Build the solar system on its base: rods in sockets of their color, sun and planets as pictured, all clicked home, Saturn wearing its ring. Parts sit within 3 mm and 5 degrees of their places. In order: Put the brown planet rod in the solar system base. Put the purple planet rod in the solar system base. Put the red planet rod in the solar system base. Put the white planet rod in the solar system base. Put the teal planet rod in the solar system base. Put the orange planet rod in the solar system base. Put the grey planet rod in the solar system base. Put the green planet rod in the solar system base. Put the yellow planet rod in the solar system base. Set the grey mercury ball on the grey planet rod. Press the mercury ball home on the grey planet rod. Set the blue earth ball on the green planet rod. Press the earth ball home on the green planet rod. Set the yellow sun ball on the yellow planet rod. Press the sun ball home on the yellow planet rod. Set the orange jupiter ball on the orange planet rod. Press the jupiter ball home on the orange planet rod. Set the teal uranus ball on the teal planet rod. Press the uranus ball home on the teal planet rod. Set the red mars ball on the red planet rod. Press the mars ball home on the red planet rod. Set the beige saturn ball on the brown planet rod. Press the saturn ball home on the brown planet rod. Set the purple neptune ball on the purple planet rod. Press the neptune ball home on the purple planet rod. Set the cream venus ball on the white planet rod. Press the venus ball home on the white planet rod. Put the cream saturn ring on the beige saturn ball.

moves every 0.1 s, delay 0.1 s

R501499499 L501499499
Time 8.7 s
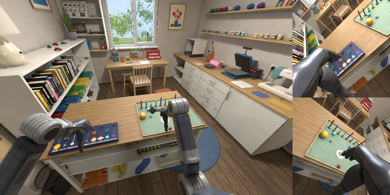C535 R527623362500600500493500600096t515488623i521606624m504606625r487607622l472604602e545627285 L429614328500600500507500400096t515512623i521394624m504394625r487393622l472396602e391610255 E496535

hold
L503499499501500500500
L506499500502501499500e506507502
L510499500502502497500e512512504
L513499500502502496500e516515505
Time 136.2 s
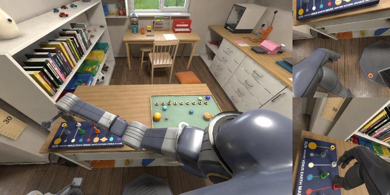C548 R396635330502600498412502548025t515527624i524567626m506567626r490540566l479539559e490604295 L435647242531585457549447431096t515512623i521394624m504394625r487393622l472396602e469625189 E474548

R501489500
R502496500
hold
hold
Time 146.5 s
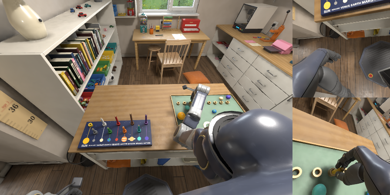C548 R593664395500600500545500589004t515537625i524556625m507556626r490541561l479540555e546627304 L436651242531585458550447432096t515512623i521394624m504394625r487393622l472396602e470628190 E474548

R499478499
R500488499
hold
hold
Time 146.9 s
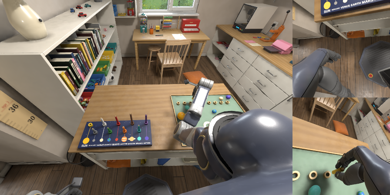C548 R593656395500600500545500589004t515537625i524556625m507557626r490541561l479540555e546626306 L436651242532585457550447432096t515512623i521394624m504394625r487393622l472396602e470628190 E474548

hold
hold
R492498496500498500500
R482497494501496500500
R469496491501494500500
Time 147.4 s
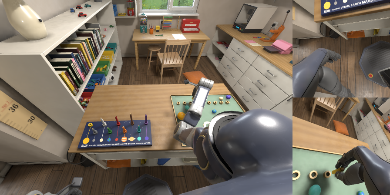C548 R590656394500600500543500590004t515537625i524556625m507557626r490541561l479540555e545627304 L436651242531585457550447432096t515512623i521394624m504394625r487393622l472396602e470628190 E474548

R457496487500492500500
R451495486500490500500
R450495486500490500500
R451495485500490500500
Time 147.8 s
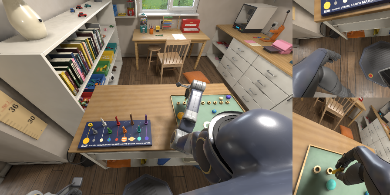C548 R571655389500600501531499595004t515537625i524556625m507557626r490541561l479540555e540632294 L436651242532585457550447432096t515512623i521394624m504394625r487393622l472396602e470628190 E474548

R451496485500489500500
R451496486499490500500
R450495486499490500500
R450495485500490500500
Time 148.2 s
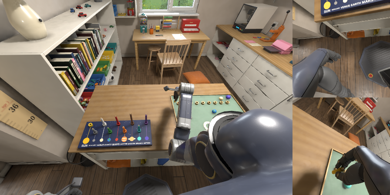C548 R549653383501600500516499599004t515537625i524556625m507557626r490541561l479540555e538635286 L436651242531585457550447432096t515512623i521394624m504394625r487393622l472396602e470628190 E474548

R451496485500490500500
R451495486500489500500
R451495486500489501500
R451495486500490501500
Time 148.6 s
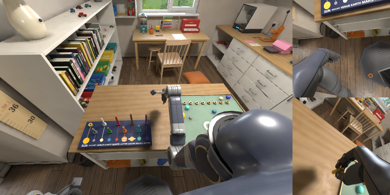C548 R527651377501600501499499600004t515537625i524556625m507557626r490541561l479540555e537636282 L436651242532585458550447432096t515512623i521394624m504394625r487393622l472396602e470628190 E474548

R451496485500490500500
R451496485500490500500
R451495486500490500500t501506498i499498499m499496498r500500499
R451495486500490500500
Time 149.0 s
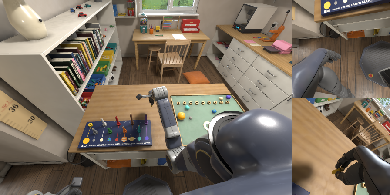C548 R505649370501600501484499599004t515537625i524556625m507556626r490541561l479540555e535636281 L436651242532585458550447432096t515512623i521394624m504394625r487393622l472396602e470628190 E474548

R451495486500490500500
R451495486500490500500
R451496486500490500500
R452496485500489500500
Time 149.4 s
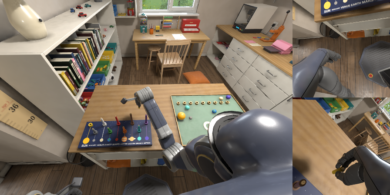C548 R483647364502600501469499595004t515537624i524557625m506556625r490541561l479540555e530634285 L436651242532585458550447432096t515512623i521394624m504394625r487393622l472396602e470628190 E474548

R452495485500489500500
R451495486500490501500
R451495486500490501500
R451495486500490500500
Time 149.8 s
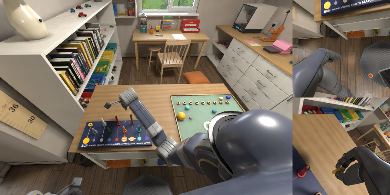C548 R461646358502600501454499589004t515537624i524557625m506556625r490541561l479540555e523631290 L436651242532585458550447432096t515512623i521394624m504394625r487393622l472396602e470628190 E474548

R451495486500490500500
R452495486500490500500
R452495485500490500500
R452495485500490501500
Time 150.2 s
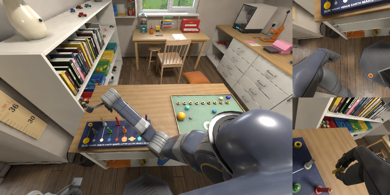C548 R438644352502600502440500580004t515537624i524557625m506556625r490541561l479540555e512625294 L436651242532585458550447432096t515512623i521394624m504394625r487393622l472396602e471628190 E474548

R452495486500490501500
R452495486500490500500
R453498486500490500500
R458509488501491501500
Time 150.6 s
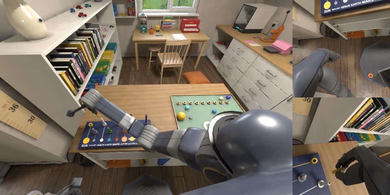C548 R416642346503600501428501570004t515537624i524557625m506556625r490541561l479540555e500616297 L436651242532585458550447432096t515512623i521394624m504394625r487393622l472396602e471628190 E474548

R467521490501493501500
R482523494500496501500
R495518498
R501511500
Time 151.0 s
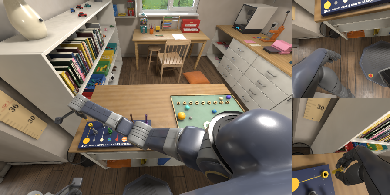C548 R404650342502600502422501563004t515537624i524557625m506556625r490541561l479540555e496612297 L436651242532585458550447432096t515512623i521394624m504394625r487393622l472396602e471628190 E474548

Rt500505499
hold
hold
hold
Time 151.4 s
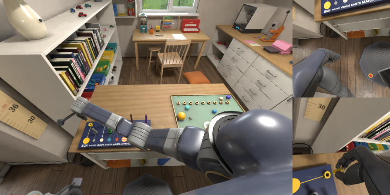C548 R404652342502600502423500563004t515537625i524557625m506556625r490541561l479540555e496613297 L436651242532585458550447432096t515512623i521394624m504394625r487393622l472396602e471628190 E474548

hold
R502499500
R503499501
hold
hold
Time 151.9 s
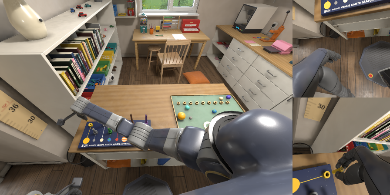C548 R404652343502600502423500563004t515537625i524557625m506556625r490541561l479540555e496613297 L436651242532585458550447432096t515512623i521394624m504394625r487393622l472396602e471628190 E474548

R501499499
hold
R501502499
R501509500
R501517500499499500500
R500522500498499500500
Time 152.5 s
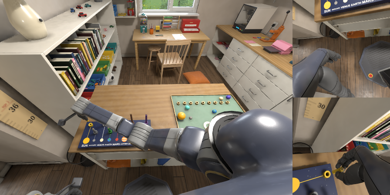C548 R404655343502600502422500563004t515537625i524557625m506556625r490541561l479540555e497613297 L436651242532585458550447432096t515512623i521394624m504394625r487393622l472396602e471628190 E474548

R500523500t499505499m500497499
R501519500
R501514500
R501511499
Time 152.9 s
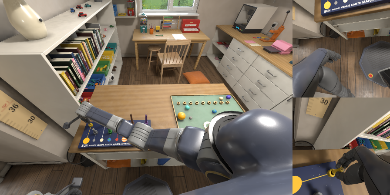C548 R404665343502600500422502563004t515537625i524556625m506556626r490541561l479540555e496613296 L436651242532585458550447432096t515512623i521394624m504394625r487393622l472396602e471628190 E474548

R501508499
hold
hold
hold
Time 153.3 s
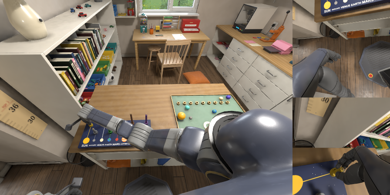C548 R404668343502600500422501563004t514537625i524556625m506556625r490541561l479540555e496613296 L436651242532585458550447432096t515512623i521394624m504394625r487393622l472396602e471628190 E474548

hold
Rt500504498i500499500m500498499
Rt500502500m500499500
Rt500499500i500501500m500501500
Rt500498500i500502500m500502500
Rt500497500i500504500m500504500
Rt500496500i500505500m500505500
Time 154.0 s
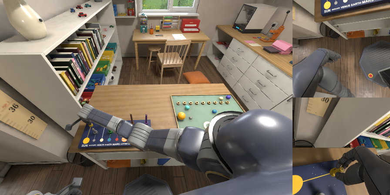C548 R404668343502600500422501563009t514535625i524558625m506558626r490541561l479540555e496613296 L436651242532585458550447432096t515512623i521394624m504394625r487393622l472396602e471628190 E474548

Rt500490500i500509500m500509500r500500502l500500502
Rt501492499i500506500
Rt501495499i500504500r499500503
Rl500500502
